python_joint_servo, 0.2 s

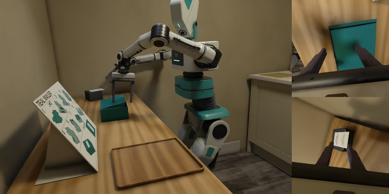R joints 120 91 -124 102 -107 32 -82, 576 -503 153, 83 2 -56, -54 -22 -81, 44. L joints 115 12 -120 85 -69 67 -25, 513 44 96, 13 0 -99, 99 0 13, 94. Torso joints 358. Base. Camera 591 1209 393, -18 -95 -24, -98 20 -6
right.servo_j([2.103, 1.584, -2.173, 1.789, -1.876, 0.556, -1.434])
right.gripper.move(0.044)
left.servo_j([2.013, 0.207, -2.087, 1.490, -1.196, 1.172, -0.445])
left.gripper.move(0.094)
torso.move(0.358)
base.move(0.000, 0.000, 0.000)

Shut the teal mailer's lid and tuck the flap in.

right.servo_j([2.103, 1.584, -2.173, 1.790, -1.876, 0.557, -1.433])
left.servo_j([1.948, 0.187, -2.064, 1.381, -1.120, 1.251, -0.548])
